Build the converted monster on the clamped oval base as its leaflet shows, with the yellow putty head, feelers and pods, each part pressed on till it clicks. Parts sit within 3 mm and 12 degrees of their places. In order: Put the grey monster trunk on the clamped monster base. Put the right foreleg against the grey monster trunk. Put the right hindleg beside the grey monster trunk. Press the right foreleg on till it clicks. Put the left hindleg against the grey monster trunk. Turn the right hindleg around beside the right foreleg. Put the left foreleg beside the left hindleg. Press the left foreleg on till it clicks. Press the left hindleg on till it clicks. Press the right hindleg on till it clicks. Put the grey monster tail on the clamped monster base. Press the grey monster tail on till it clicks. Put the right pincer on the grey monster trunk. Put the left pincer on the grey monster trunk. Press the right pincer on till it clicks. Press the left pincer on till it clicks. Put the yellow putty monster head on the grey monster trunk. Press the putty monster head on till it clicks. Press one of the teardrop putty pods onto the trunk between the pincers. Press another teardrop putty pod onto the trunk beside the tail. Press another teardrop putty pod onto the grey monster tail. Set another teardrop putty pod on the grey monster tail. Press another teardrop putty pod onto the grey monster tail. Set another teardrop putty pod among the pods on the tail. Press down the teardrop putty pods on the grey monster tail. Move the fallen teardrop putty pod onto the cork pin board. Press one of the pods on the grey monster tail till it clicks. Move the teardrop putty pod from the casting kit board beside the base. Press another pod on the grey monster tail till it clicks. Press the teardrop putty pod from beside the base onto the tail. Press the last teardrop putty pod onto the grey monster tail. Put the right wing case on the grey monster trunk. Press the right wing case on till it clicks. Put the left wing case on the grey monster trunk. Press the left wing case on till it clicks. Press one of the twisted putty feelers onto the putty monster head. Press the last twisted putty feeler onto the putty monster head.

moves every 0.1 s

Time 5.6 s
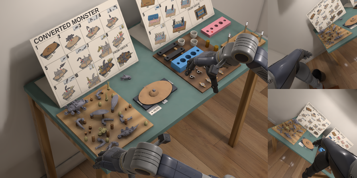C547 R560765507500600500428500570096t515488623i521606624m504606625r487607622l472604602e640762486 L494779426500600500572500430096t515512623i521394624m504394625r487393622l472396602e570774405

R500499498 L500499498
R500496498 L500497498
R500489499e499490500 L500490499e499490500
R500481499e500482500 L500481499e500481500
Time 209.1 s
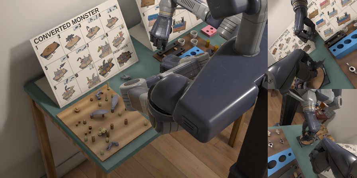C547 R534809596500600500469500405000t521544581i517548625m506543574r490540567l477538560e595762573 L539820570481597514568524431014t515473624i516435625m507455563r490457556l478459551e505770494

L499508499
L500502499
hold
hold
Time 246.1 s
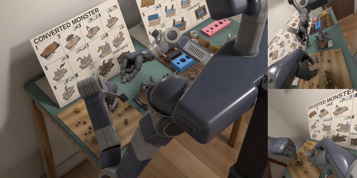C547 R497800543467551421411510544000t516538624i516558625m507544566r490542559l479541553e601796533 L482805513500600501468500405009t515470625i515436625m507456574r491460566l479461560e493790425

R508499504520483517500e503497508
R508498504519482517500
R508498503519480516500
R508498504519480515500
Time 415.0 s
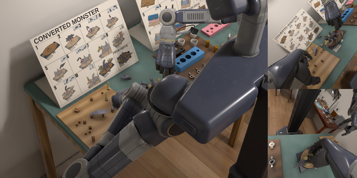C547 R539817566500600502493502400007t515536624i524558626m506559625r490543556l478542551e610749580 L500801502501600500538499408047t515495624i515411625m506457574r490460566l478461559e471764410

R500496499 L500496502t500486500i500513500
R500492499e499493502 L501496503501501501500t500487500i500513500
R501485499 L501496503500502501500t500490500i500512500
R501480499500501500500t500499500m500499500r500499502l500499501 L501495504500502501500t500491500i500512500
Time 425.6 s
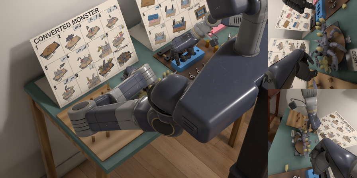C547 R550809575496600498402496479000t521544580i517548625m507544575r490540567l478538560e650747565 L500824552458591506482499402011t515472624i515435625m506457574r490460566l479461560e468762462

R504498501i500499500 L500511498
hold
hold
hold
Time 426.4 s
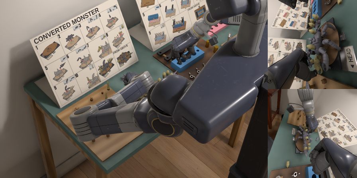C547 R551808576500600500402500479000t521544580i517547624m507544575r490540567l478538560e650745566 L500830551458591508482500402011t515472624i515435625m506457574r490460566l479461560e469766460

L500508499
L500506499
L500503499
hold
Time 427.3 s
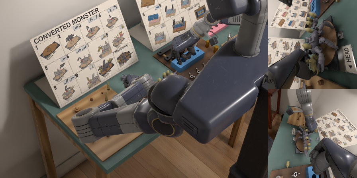C547 R551808576500600500402500479000t521544580i517547624m507544575r490540567l478538560e650745566 L500834551458590508482500402006t515468624i515437626m506457574r490460566l479461560e470768460

L500501498
Lt500496500i501507500
Lt500499500i501504499
Lt500498499i501505498m500500499r500500498l500500499
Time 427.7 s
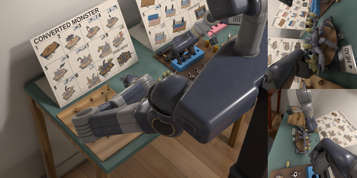C547 R551808576500600500402500479000t521544580i517547624m507544575r490540567l478538560e650745566 L500833551458590508482500402003t515465625i515439627m506457574r490460566l479461560e470768460

Lm500500498l500500498
Lm500500497r500500497
L500500498l500500498
L500497498
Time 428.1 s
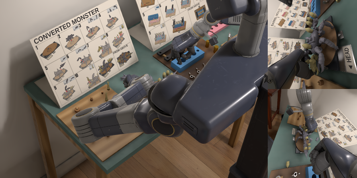C547 R551808576500600500402500479000t521544580i517547624m507544575r490540567l478538560e650745566 L500834551458591508482500402003t515466624i516440626m507456572r490460564l479461558e470768460

L500492498
L499488499
L499481499e494488503
L500471499e491484504
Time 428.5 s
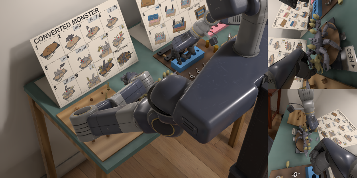C547 R551808576500600500402500479000t521544580i517547624m507544575r490540567l478538560e650744566 L500828551458591508482500402003t515466624i516441625m507457571r490460563l478461557e469765461

L501466494497501496500e488480501
L503466487493503489500e484475494
L504474479489505483500
L506487473486507477500
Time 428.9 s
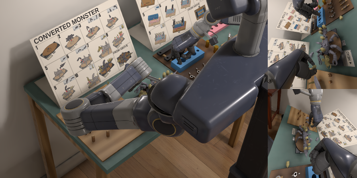C547 R551808576500600500402500479000t521544580i517547624m507544575r490540567l478538560e650744566 L502815546472596500477494403003t515466624i516441625m507457571r490460563l478461557e462755458

L508496470485508473500
L508499469486508471500
L507500470487508471500
L508501470488509470500
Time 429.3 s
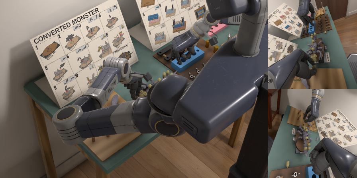C547 R551808576500600500402500479000t521544580i517547624m507544575r490540567l478538560e650745566 L506815533511598481461487409003t515466624i516441625m507457571r490460563l478461557e459754447

L508502469489508470500
L508502469490508469500
L508507472491507471500
L507515476493506475500
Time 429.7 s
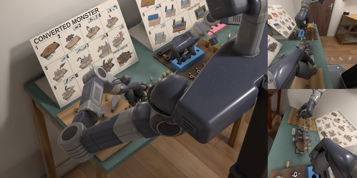C547 R551808576500600500402500479000t521544580i517547624m507544575r490540567l478538560e650745566 L511815519548580464446495416003t515466624i516441625m507457571r490460563l478461557e465765440

L505523483495503483500e513520500
L503528491497501492500e510513505
L501526497e507509507
L501520499e505506506
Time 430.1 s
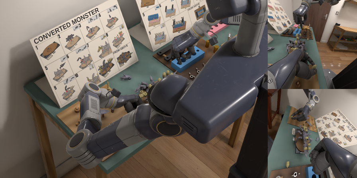C547 R551808576500600500402500479000t521544580i517547624m507544575r490540567l478538560e650745566 L513826515559570459443500418003t515466624i516441625m507457571r490460563l478461557e469772441

L501512499
L500505499
hold
hold
hold
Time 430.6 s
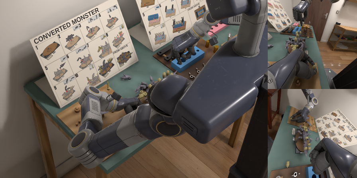C547 R551808576500600500402500479000t521544580i517547624m507544575r490540567l478538560e650745566 L513829515559570459443500418003t515466624i516441625m507457571r490460563l478461557e470773442

L500502499
L500504499
L501504499
L500503499
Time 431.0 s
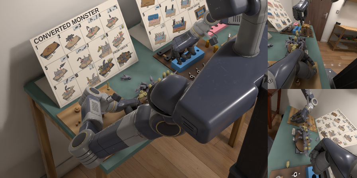C547 R551808576500600500402500479000t521544580i517547624m507544575r490540567l478538560e650745566 L513830515559570459443500418003t515466624i516441625m507457571r490460563l478461557e471773442

L499502500
L499501500
L499501500
hold
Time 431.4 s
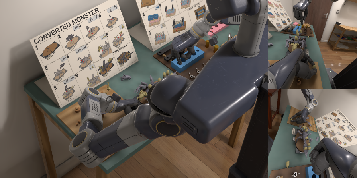C547 R551808576500600500402500479000t521544580i517547624m507544575r490540567l478538560e650745566 L513831515559570459443500418003t515466624i516441625m507457571r490460563l478461557e471774443

L500500500
hold
hold
L500500499501500500500t501497500i500502500m500500499
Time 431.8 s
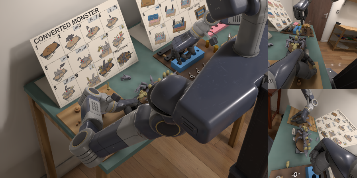C547 R551808576500600500402500479000t521544580i517547624m507544575r490540567l478538560e650745566 L513831515559570459443500418003t515466624i516441625m507457571r490460563l478461557e471774443

Lt500499500i500501500m500500499
Lt500501500i500499500m500500501
Lt500502500i500498500m500500501
Lt500504500i500496500
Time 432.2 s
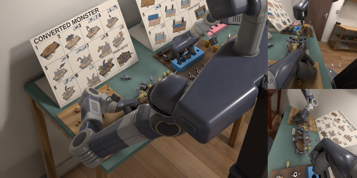C547 R551808576500600500402500479000t521544580i517547624m507544575r490540567l478538560e650745566 L512832516559570460443500418005t515468625i516439626m507456572r490460563l478461557e471774443

Lt500505500i500495500
Lt500505500i500495500m500500501r500500501l500500501
Li499496500m500500502r500500502l500500502
hold
Lr500500502
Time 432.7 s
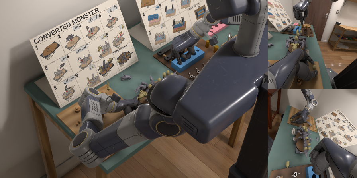C547 R551808576500600500402500479000t521544580i517547624m507544575r490540567l478538560e650745566 L513832516559570460443500418014t515473625i515433626m507456574r490460566l478461559e471774443

hold
Ll501500501
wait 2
L500499499
L499497500
L498494501
L497489501
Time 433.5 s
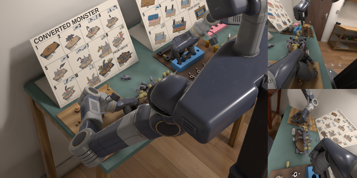C547 R551808576500600500402500479000t521544580i517547624m507544575r490540567l478538560e650745566 L512830516559570460443500418014t515473625i515433626m507456574r490460566l479461560e471773443

L497484501
L496479501
L496477502e492489501
L496479502
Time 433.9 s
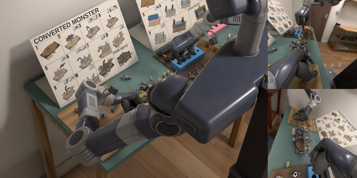C547 R551808576500600500402500479000t521544580i517547624m507544575r490540567l478538560e650745566 L510822517559570460443500418014t515473625i515433626m507456574r490460566l479461560e468770443

L497483501
L499490500
hold
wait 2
Rt500500502i500503501
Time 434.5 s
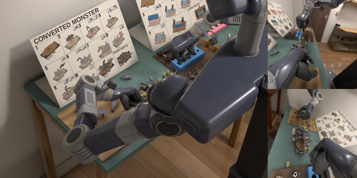C547 R551808576500600500402500479000t521544580i517548624m507544575r490540567l478538560e650745566 L509818518559570460443500418014t515473625i515433626m507456574r490460566l479461560e467768443

Rt499498518i499518504m499501511
Rt497481539i501533505m498513534
Rt495458541i502548500m499544548
Rt496448524i505541496m501558537l501501500 L500499499
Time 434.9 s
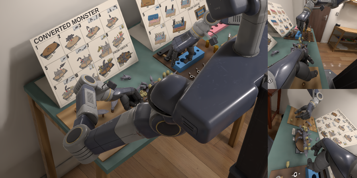C547 R551808576500600500402500479047t517517624i518588628m505569619r490540567l478538560e650745566 L509818518559570460443500418014t515473625i515433626m507456574r490460566l479461560e467768443

Ri506526495m502547516
Rt499481497m501525501
hold
hold
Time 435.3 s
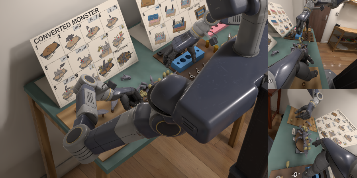C547 R551808576500600500402500479096t515489623i523603625m506605625r490540567l479539560e650745566 L509818518559570460443500418014t515473625i515433626m507456574r490460566l479461560e467768443

hold
hold
Rt500504501i500499500m500498500
Rt500516501i500491500m500489500
Rt500517501i500490500m500487500
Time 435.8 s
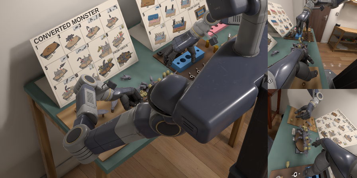C547 R551808576500600500402500479085t515498624i523596627m506599625r490540567l479539560e650745566 L509818518559570460443500418014t515473625i515433626m507456574r490460566l479461560e467768443

Rt500514500i501492499m500488500
Rt500514500i501491499m500488500
Rt500515500i500489500m500488500
Rt500515500i500488500m500488500
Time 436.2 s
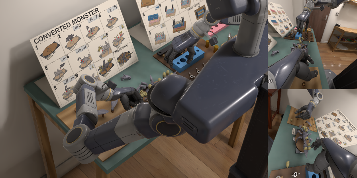C547 R551808576500600500402500479053t515516624i524584625m506584625r490540567l479539560e650745566 L509818518559570460443500418014t515473625i515433626m507456574r490460566l479461560e467768443

Rt500511500i500488500m500488500
Rt500509500i500488500m500488500
Rt500508500i500488500m500488500
Rt500507500i500488500m500488500
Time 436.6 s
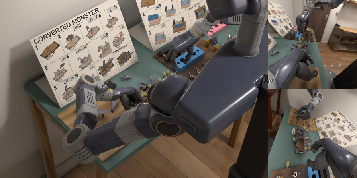C547 R551808576500600500402500479026t515527624i524569625m506569625r490540567l479539560e650745566 L509818518559570460443500418014t515473625i515433626m507456574r490460566l479461560e467768443

Rt501506499i499496499m500496499r500500499l500500499
Rt500498500i500499500m500499500
Rt500503499i500497499m500498499
Rt502522493i499487497m500488496r500500498l501500498
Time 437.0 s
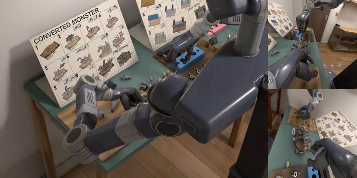C547 R551808576500600500402500479018t515531624i524564625m506564625r490540566l478539559e650745566 L509818518559570460443500418014t515473625i515433626m507456574r490460566l479461560e467768443

Rt500502500i500497500m500497500r500500501l501500500
Rt501511497i499495499m500495499r500500499l501500500
Rt499489504i501505502m500505503r500500501l500500501
hold
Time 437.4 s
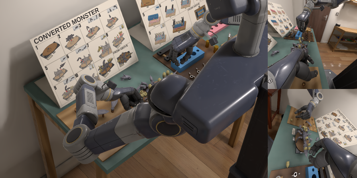C547 R551808576500600500402500479007t516538623i523560625m506560625r490540565l479539559e650745566 L509818518559570460443500418014t515473625i515433626m507456574r490460566l479461560e467768443

R500500499500499499500
hold
hold
Rt500499500
hold
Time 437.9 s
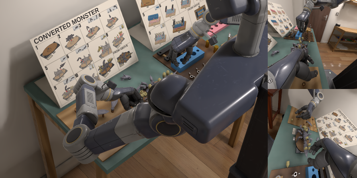C547 R551809576501600500402501478016t515532625i524562625m506563626r490540566l479539559e649744567 L509818518559570460443500418014t515473625i515433626m507456574r490460566l479461560e467768443

R500499498500499500500
R500499498500498500500
hold
R500499498500499500500
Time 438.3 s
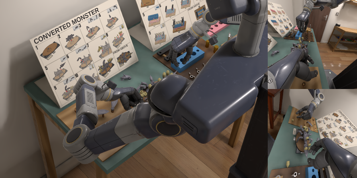C547 R551809576501600499403501477016t515531625i524562625m506563626r490540566l479539559e649744567 L509818518559570460443500418014t515473625i515433626m507456574r490460566l479461560e467768443

R499499498500498500500
R499499498500497500500
R499500499500497500500e497498503
R499500498500497501500
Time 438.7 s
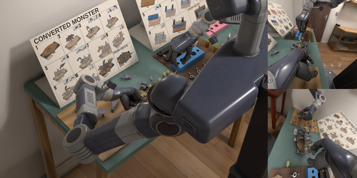C547 R550809575501600499404500472016t515531625i524562625m506563626r490540566l479539559e648744568 L509817518559570460443500418014t515473625i515433626m507456574r490460566l479461560e467768443

R499499497500495501500
R498499497500494500500
R497499497500493500500
R497499497500491500500
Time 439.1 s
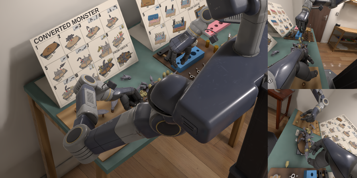C547 R549808574500600499407500463016t515531625i524562625m506563626r490540566l479539559e647745569 L509818518559570460443500418014t515473625i515433626m507456574r490460566l479461560e467768443

R497499496500490500500
R496499495500488500500
R495499495500485500500
R494499494500484500500e481499511
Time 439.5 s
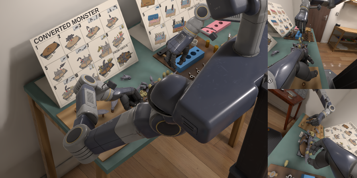C547 R547808573500600499416500445016t515531625i524562625m506563626r490540566l479539559e642747571 L509818518559570460443500418014t515473625i515433626m507456574r490460566l479461560e467768443

R494499494500483500500
R494499494500482500500
R494499493500482500500
R494499494500483500500
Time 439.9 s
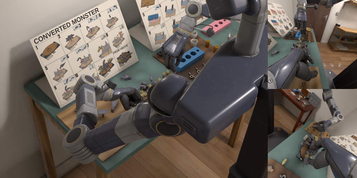C547 R544808570500600499434500425016t515531625i524562625m506563626r490540566l479539559e634747575 L509818518559570460443500418014t515473625i515433626m507456574r490460566l479461560e467768443

R495500495500485500500
R497505496500490500500e486500505
R498510497500495500500
R500508498
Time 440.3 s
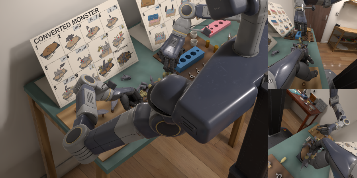C547 R543811569501600499444499417016t515531625i524562625m506563626r490540566l479539559e628747577 L509818518559570460443500418014t515473625i515433626m507456574r490460566l479461560e467768443

hold
R501500499
hold
R500500499
R500503499
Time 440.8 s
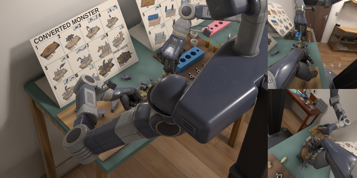C547 R543811569500600499444499417016t515531625i524562625m506563626r490540566l479539559e628748577 L509818518559570460443500418014t515473625i515433626m507456574r490460566l479461560e467768443

R500508500500500501500
R500511500
R500512499
R500510499
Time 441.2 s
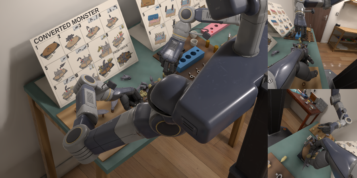C547 R543816569500600499444499417016t515531625i524562625m506563626r490540566l479539559e627751576 L509818518559570460443500418014t515473625i515433626m507456574r490460566l479461560e467768443

R500507499
R501503499
R501501499
hold
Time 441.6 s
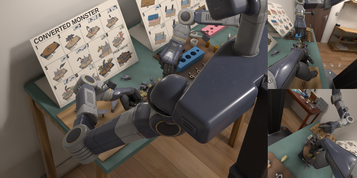C547 R543818569500600499444499417016t515531625i524562625m506563626r490540566l479539559e627752576 L509818518559570460443500418014t515473625i515433626m507456574r490460566l479461560e467768443

hold
Rt500502500i500498500m500498500
Rt500506500i500495500m500494500
Ri500495500
Rt500505500i500495500m500494500
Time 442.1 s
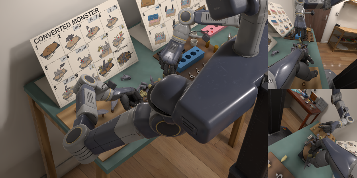C547 R543818569500600499444499417008t515535625i524558626m506558626r490540566l479539559e627752576 L509818518559570460443500418014t515473625i515433626m507456574r490460566l479461560e467768443

Rt500501499i500499499m500499499
Rt500504498i499498499m500498498r500500499l500500499
Rt500505498r500500498l500500498
Ri499497500r500500497
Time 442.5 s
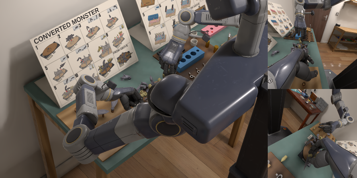C547 R543818569500600499444499417007t515536624i524558625m506557625r490540564l478539558e627752576 L509818518559570460443500418014t515473625i515433626m507456574r490460566l479461560e467768443

Rl501500498
hold
Rm500497500r500501498
hold
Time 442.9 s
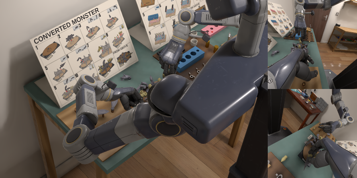C547 R543818569500600499444499417006t515536624i524558626m506557625r490541562l479539556e627752576 L509818518559570460443500418014t515473625i515433626m507456574r490460566l479461560e467768443

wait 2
Rt501510498i499495498m500496498
Rt502518494i498491496m500492496r500500499l500501498
Rt503525490i498487495m499488494r500501497
R500501499t503525489i498487495m499488494l500501498
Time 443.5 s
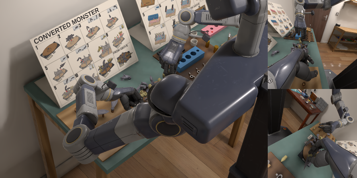C547 R543818569500600499444499417003t515538624i524557625m506556625r490541560l479540555e627752576 L509818518559570460443500418014t515473625i515433626m507456574r490460566l479461560e467768443

R500502499t503525489i497486494m499488494r500501497l500501498
R501503499t503527487i496486493m499487493r500501497l500501498
R501505498t504529486i496484493m499487493l500501498
R500506499l500501498
